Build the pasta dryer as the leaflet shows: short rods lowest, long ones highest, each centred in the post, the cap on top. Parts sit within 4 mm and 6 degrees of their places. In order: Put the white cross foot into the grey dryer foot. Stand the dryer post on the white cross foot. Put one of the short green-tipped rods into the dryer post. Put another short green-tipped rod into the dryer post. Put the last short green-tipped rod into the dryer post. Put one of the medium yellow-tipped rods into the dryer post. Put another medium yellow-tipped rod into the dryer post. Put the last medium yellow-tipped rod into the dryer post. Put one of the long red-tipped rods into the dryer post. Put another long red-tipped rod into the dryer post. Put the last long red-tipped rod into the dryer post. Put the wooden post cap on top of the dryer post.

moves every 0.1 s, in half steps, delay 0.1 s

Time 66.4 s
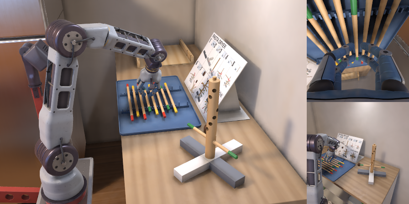C529 R485666575482590540402486487013t518485647i518514646m482515646r482486646e425578498

R496522529
R495534535
R496540532
R498538517
R498526504
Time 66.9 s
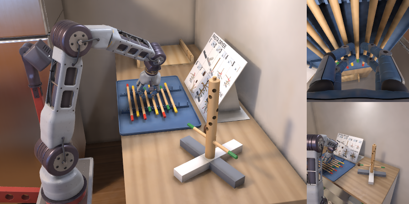C529 R484673583482590540402486487013t518485647i518514646m482515646r482486646e429580503

hold
R498508501t501496501i500502501
Rt501496502
Rt501495502i500503502
R500510500t500496501i500503501m500498500r500502500
R500516500t500497501m500496500r500504500
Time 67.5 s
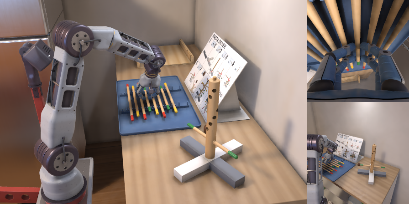C529 R484676583483590540402487487009t518488645i518513646m482515646r482486646e429580504

R500520500
Rm500496500r500504500
Rm500496500r500504500
Rm500496500r500504500
Rm500496500r500504500
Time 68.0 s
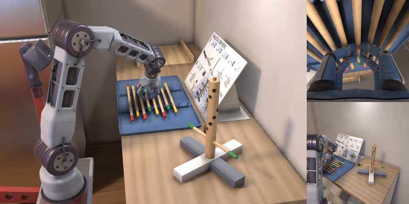C529 R484676583483590540402487487007t518490644i518513645m482510646r482490646e430580504

Rm500496500r500504500
Ri500502501m500499500r500501500
Rt501505499i500489496m500487494r500513494
Rt501514493i500476488m500475484r500525484
R497498500t501520489i500468481m500467477r500533477
R497464500
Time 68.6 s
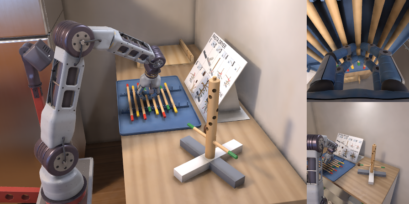C529 R484676583483590539402487487006t518490644i518512645m482505645r482495645e430580504

R497450500t500521489i500469482
R500470500501500502500t500519490i500473485m500472482r500528482
Rt500518491i500474486m500473483r500527483
hold
R499498498
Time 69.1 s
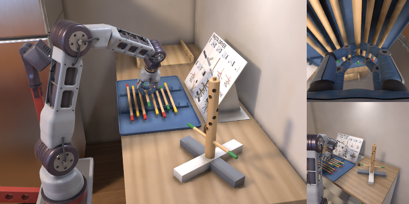C529 R484670583482590540402486487005t519490645i518511645m482505645r482495645e428579503

hold
R500494500
R502484499
R503474487500506497500
R503470466501520494500
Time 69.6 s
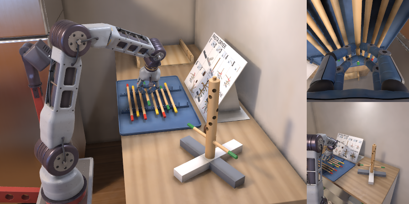C529 R484667583482590540402486487005t519490645i518511645m482505645r482495645e428579502

R506468441500534490500
R509468417497548487500t500519490i501473486m500471482r500529482
R511470397497558487500t500521488i501470483m500469479r500532479
R512470386497564487500i501470483
R514470379495566488500t499522488i501470482m500468479r500532478
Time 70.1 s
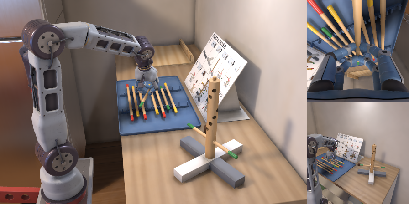C529 R487659562508591541404496528005t519490645i518511645m482505645r482496645e411575487

R514470379495566494500i501470483
R514470379497564497500
R516468378499562498500t500521488i501469482
R516468378500562500500
R516468378501564502500
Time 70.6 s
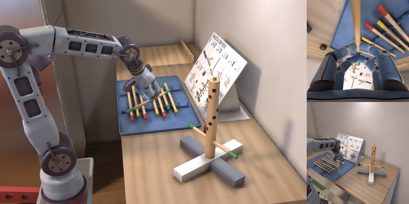C529 R491651529533590527436500577004t518491644i518511645m482505645r482496645e388575475

R514472379504564502500
R515476376506566501500
R517486377507566502500
R521502378508568504500
R526516387509564505500
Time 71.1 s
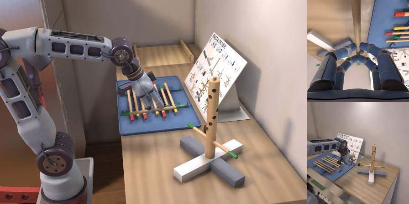C529 R496645496543590510491493599004t518491644i518511645m482505645r482496645e376578477

R532524406508552504500
R536522431505538503500
R540514457503522503500
R538506477
R524502491499502498500
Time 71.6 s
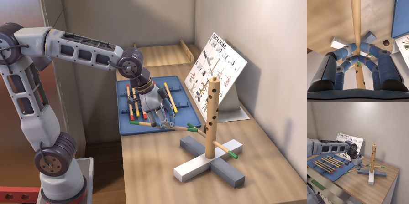C529 R505650476542591500528487595004t518491644i518511645m482505645r482496645e385576483

hold
hold
R506500501501502502500
R510500500501504504500
R512502498
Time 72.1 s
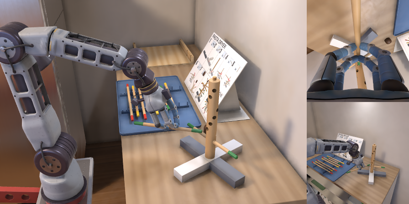C529 R507650476542591500529487595004t518491644i518511645m482505645r482496645e389575483

R512502498501502502500
hold
R503500500
hold
hold
R507500499
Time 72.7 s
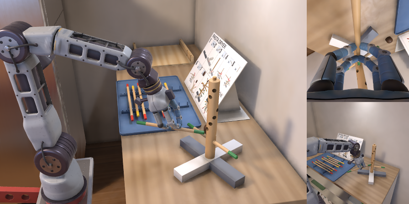C529 R509650475540591500530487594004t518491644i518511645m482505645r482496645e392575482

R513500497
R516500494
R515500496
R510500497
hold
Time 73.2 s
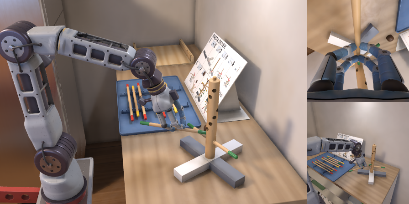C529 R512650475540591500530487594004t518491644i518511645m482505645r482496645e395574482

hold
hold
R515500496t501516491i501475487m500474484r500526484
R531502490t501513494i501480491m500478488r500522488
R550504485t500511495i501483492m500481490r500518490
R560502482t500509496i501485494m500484492r500516492
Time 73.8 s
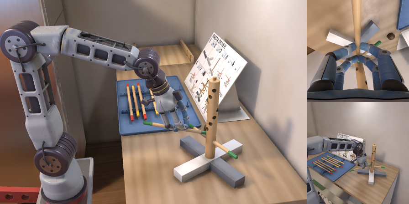C529 R516650473540591500530487594005t518491645i518511645m482505645r482495645e399574482

R556502483499500498500t500508496i501487495m500486493r500514493
R539502488t500507497i501489496m500487494r500513494
R521502493t500504499i501494498m500492497r500508497
Rt500502499i501496499m500494498r500506498
Rt500501499i501498499m500496498r500504498
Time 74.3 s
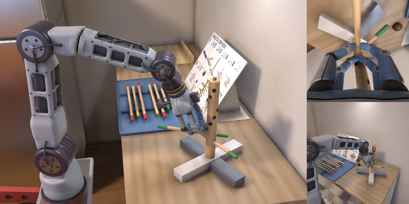C529 R528650470541591499530487594006t518490645i518512646m482506646r482495646e411575481

Rt500502499i501498499
Rt500502499i501498499m500497498r500503498
Rt500501500i500499500m500499500r500501500
R498500501t500500501i500499500m500500501r500500501
Rt500499500i500501500
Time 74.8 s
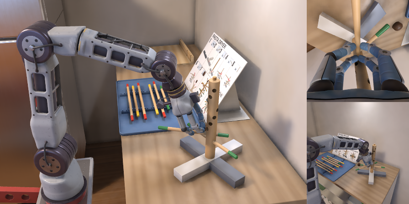C529 R528650470541591499530487594008t518489645i518513646m482507646r482494646e411575481

R497500500t500499500m500501500r500499500
R487502503t500498500i500502500m500501499r500499499
R474502509t500497500i500503500m500503499r500497499
R453504515t500494500i500505500m500507500r500493500
R438508520m500509500r500490500
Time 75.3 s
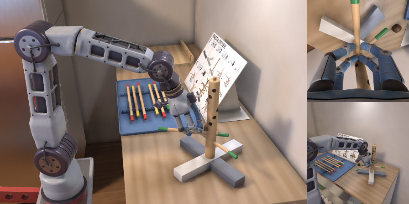C529 R525651471541591499530487594012t518487646i518514646m482509646r482492646e408574481

R444506517i500502500
R463504512t500500501
R481502505
R494502502501500502500
hold
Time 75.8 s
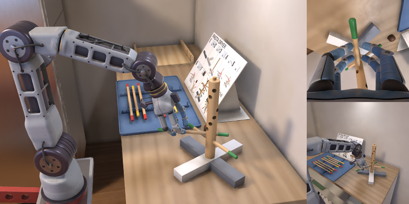C529 R513652474541591499530487595020t518482646i518518646m482517646r482483646e396574482

Rt500499500
Rt500502500i500499500m500499500r500501500
R499500496t500505500i500496500m500496500r500504500
R499500493
Rt500505500i500496500m500496500r500504500
